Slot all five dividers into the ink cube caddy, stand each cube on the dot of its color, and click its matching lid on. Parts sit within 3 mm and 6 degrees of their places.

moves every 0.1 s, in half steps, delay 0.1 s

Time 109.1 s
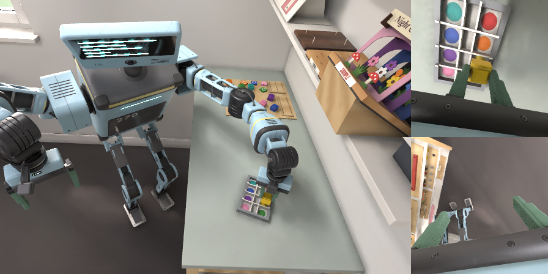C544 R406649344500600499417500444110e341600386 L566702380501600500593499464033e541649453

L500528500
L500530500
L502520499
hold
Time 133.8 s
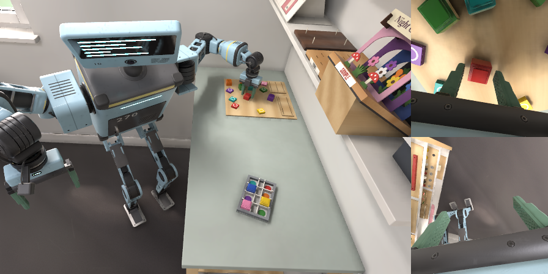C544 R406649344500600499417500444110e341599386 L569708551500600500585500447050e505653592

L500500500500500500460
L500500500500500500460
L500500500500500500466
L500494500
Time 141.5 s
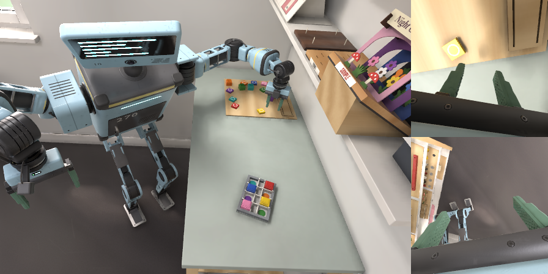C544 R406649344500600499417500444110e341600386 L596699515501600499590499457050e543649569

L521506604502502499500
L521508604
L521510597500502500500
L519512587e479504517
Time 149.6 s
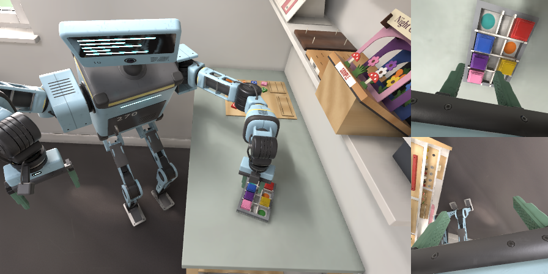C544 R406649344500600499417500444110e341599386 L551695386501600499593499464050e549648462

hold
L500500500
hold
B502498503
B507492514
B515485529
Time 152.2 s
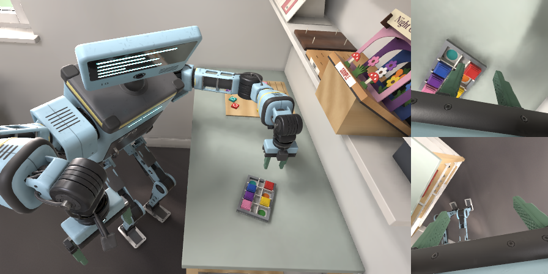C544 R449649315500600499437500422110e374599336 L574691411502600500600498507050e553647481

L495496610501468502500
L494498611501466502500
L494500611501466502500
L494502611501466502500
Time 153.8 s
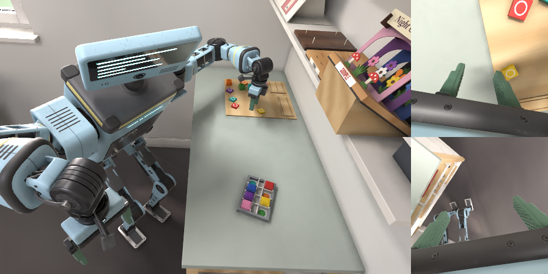C544 R449649315500600499437500422110e374599336 L568692508501600500547500589050e521648565

L493506609500468500500
L493508609503466501500
L495508608501466502500e438502528
L495508608500468500500e442502522
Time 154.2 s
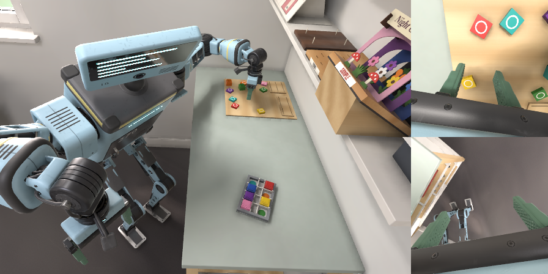C544 R449649315500600499437500422110e374599336 L566694532500600500523500597050e505647575

L493508609500468500500e445500518
L493510609500468500500e454502515
L494512606502468499500e461502511
L494516602502470499500
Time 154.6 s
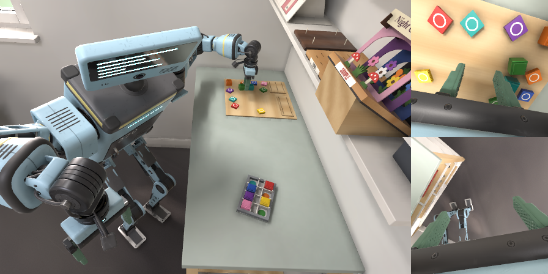C544 R449648315500600499437500422110e374599336 L565696556500600499498501600050e493648579

L494516591500472500500
L497514566500478500500
L498514542502486499500
L499508520
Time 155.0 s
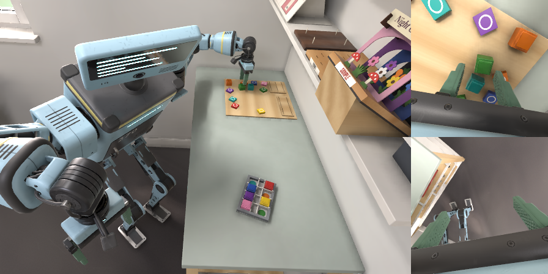C544 R449649316500600499437500422110e374599336 L563699573500600500479501598050e487647580

hold
L500500500
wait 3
Re501508502 L502520499e504512498
L502538499501498502500e504514498
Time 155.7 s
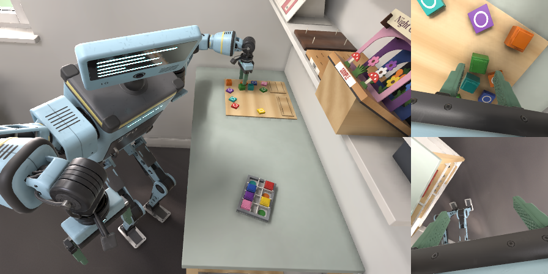C544 R449649315500600499437500422110e374599336 L563700575501600500478500598050e487647580

L503538501
L503528501
L500516500
hold
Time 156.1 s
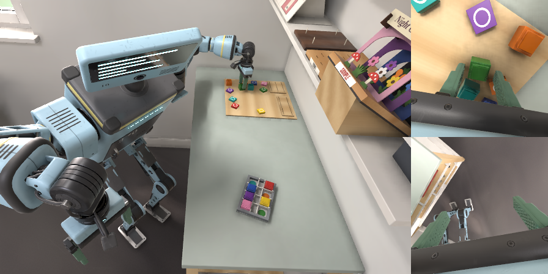C544 R449649316500600499437499422110e375599336 L564707575500600501477500597050e488649580

hold
L500500500500500500460
L500500500500500500460
L500500500500500500460
L500500500500500500464
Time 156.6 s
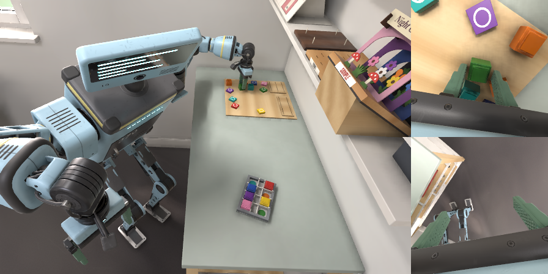C544 R449649315500600499437499422110e375599336 L564708575500600501477499597036e487649580

L500494500
L500466500
L499440492e502492499
L499446455499494498500e502494499
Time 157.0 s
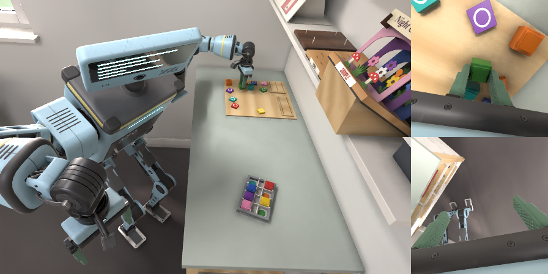C544 R449649316500600499437499422110e375599336 L564705575500600501477499597033e487648580

L498464416500488500500e510500498
L499480397499486503500
L499490392498486501500
L499492392500486500500
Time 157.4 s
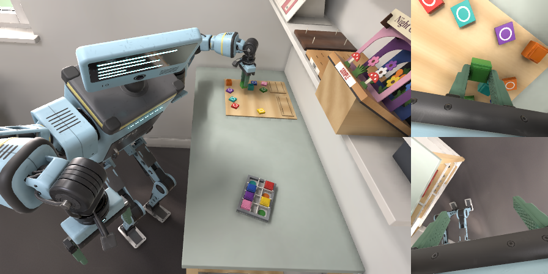C544 R449649315500600499437499422110e375599336 L563696559500600500470500595033e490648579

L499492392500486500500e543506489
L499494392498484501500
L500496394498484501500
L498498390500486500500
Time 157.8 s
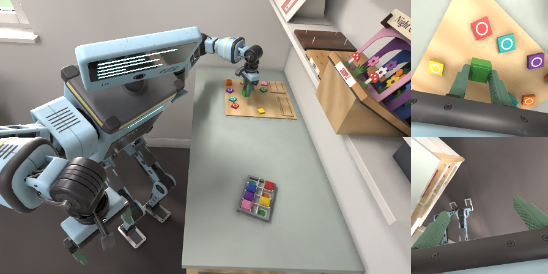C544 R449649315500600499437499422110e375599336 L563694536501600500459500591033e499648577

L497496393500486500500
L497496393498486501500e569508463
L499496392498484501500
L499498392500484500500
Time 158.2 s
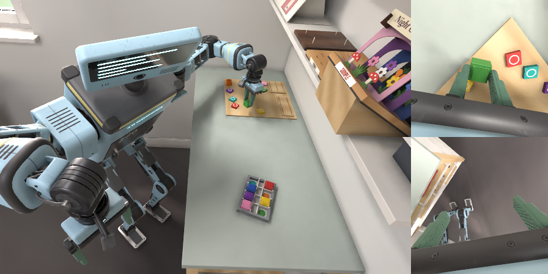C544 R449649315500600499437499422110e375599336 L563694512500600500450500586033e514648570

L499498392500486500500
L498500390500486500500
L498498390500484500500
L496498391500484500500
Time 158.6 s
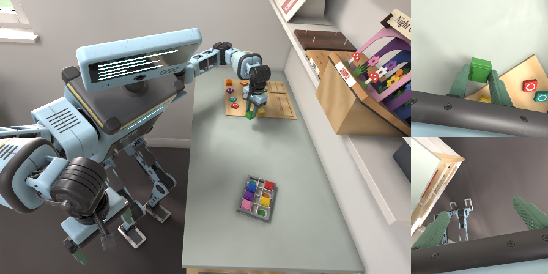C544 R449649315500600499437499422110e375600336 L563693488500600500440500580033e531650556

L497500393500486500500e561498417
L497500393498486501500e553498413
L498498390497486499500
L496502391499486498500
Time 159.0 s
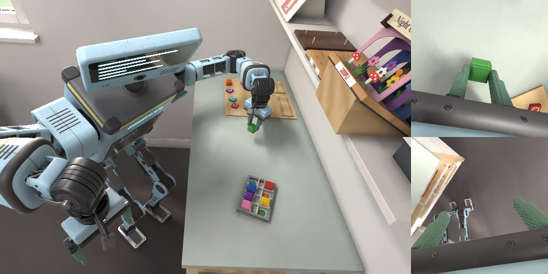C544 R449649316500600499437499422110e375600336 L563693464500600500431500573033e545650537

L496500391500486500500
L497500393500486500500
L497502393500486500500
L498502395499484498500
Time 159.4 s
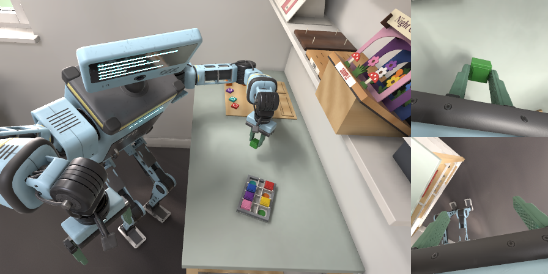C544 R449649315500600499437499422110e375600336 L562693440500600501424499565033e554652514

L497502393497484499500e505492401
L496502391498486501500
L496502391500486500500
L497504393499486498500
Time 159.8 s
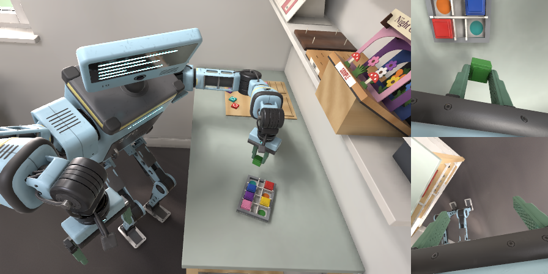C544 R449649316500600499437499422110e375600336 L562694416499600500417499555033e555651491

L499504392497486499500
L497506393497486499500
L497508393499486498500
L498508401499486498500
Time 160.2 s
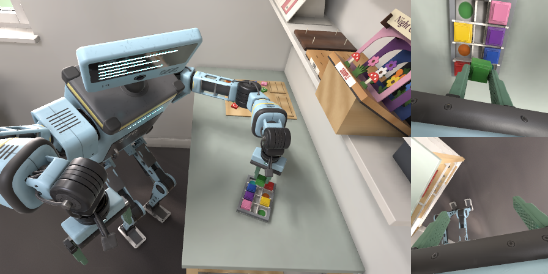C544 R449649316500600499437499422110e375600336 L562695393499600500411499546033e549650467

L498510412500488500500
L499512434500492500500
L500512457499494498500
L502506480
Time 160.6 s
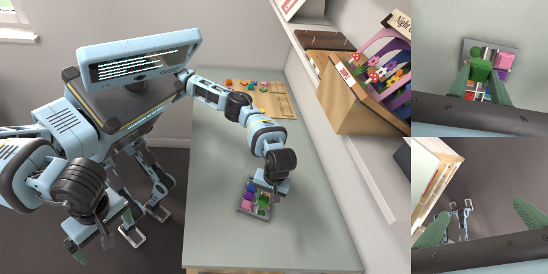C544 R449649315500600499437499422110e375600336 L561697373499600501407499538033e537649445

L502502495
hold
hold
hold
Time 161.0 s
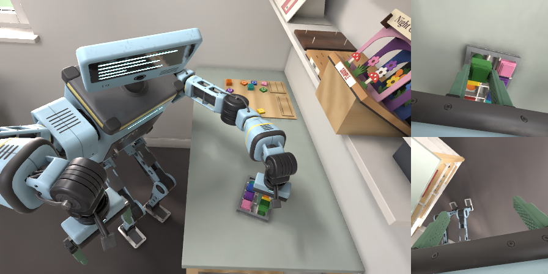C544 R449649316500600499437499422110e375600336 L561698371500600500407500536033e534649442

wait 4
L503502501498500501500
L504508500
L504516500
L503524501
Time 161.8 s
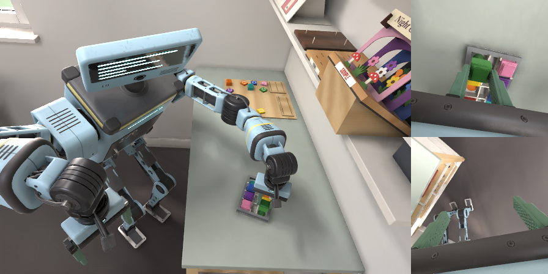C544 R449649315500600499437500422110e375600336 L562699371500600500407500536033e534649443

L500530500
L500530500
L500530500
L500528500
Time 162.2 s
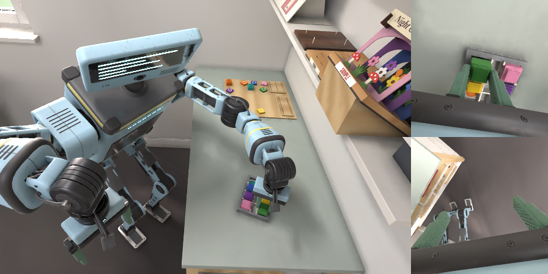C544 R449649315500600499437500422110e375600336 L562704371500600500407500537033e534652443

L500518500
hold
hold
L502504499500500500517
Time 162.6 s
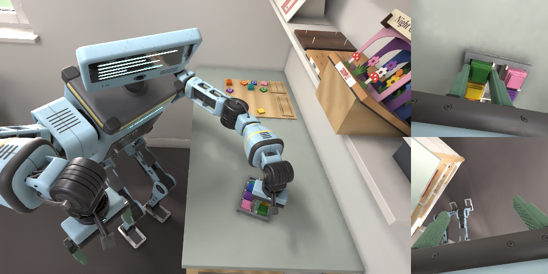C544 R449649316500600499437500422110e375600336 L562708371500600500407500536033e534654443

hold
hold
hold
L498488501
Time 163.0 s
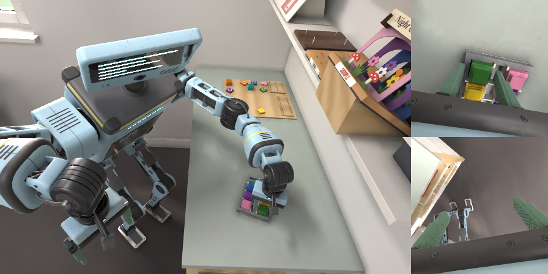C544 R449649315500600499437500422110e375600336 L562709371500600500407500536050e534654443

L498472501
L503464518500504500500
L507472549500508500500
L509478574500512500500
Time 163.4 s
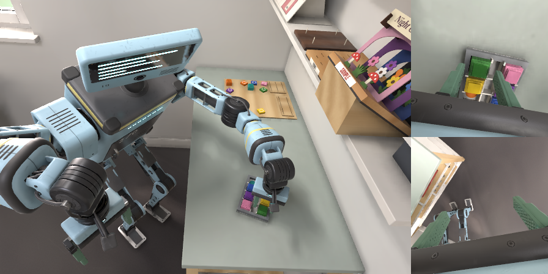C544 R449649315500600499437500422110e375600336 L562704372500600500407500538050e536652445

L509484589500516500500
L508488603500518500500
L508492609501518502500
L510494608501520502500
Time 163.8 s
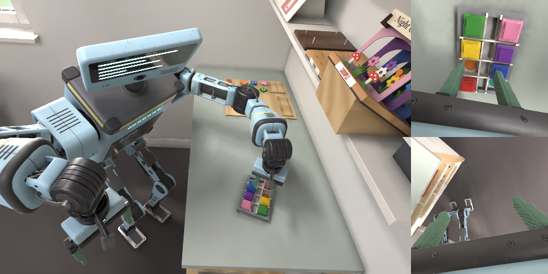C544 R449649315500600499437500422110e375600336 L564700391501600499412501548050e549652467

L511496610501520502500
L508496609501520502500
L508496609500520500500
L510498608500518500500e501496608
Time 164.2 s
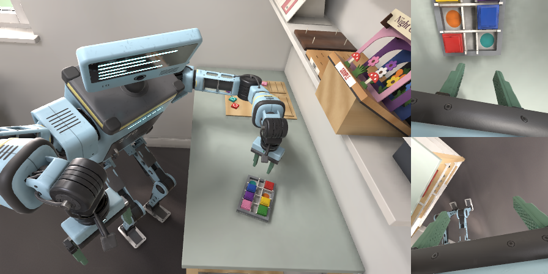C544 R449649315500600499437500422110e375600336 L565699415500600499420501560050e555653491

L511498610503518501500e494494606
L511498610503520501500e487496600
L509498611501520502500e479498606
L508498609500518500500
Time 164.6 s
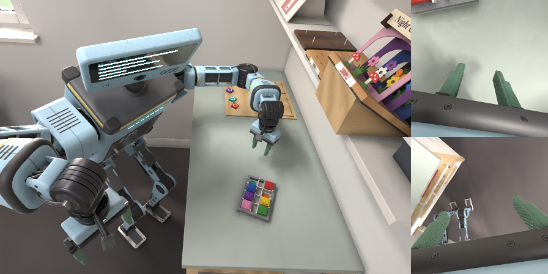C544 R449649315500600499437500422110e375600336 L567698439501600500429501571050e554653514

L508500609502518499500
L511500610503520501500
L510500608501520502500
L509500607500518500500
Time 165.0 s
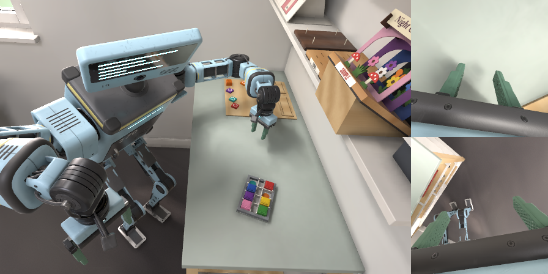C544 R449649315500600499437500422110e375600336 L569698463500600500441500580050e546652536

L510500608500518500500
L510500608501518502500
L509500607501518502500
L508502609500518500500
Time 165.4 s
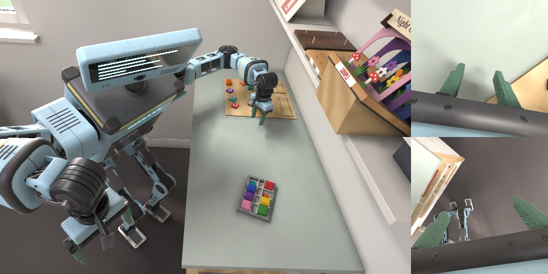C544 R449649316500600499437500422110e375600336 L571698487500600500453500588050e534651554

L508502609502518499500
L508502609502520499500
L510502608500520500500e441494541
L509502607500518500500e443500536
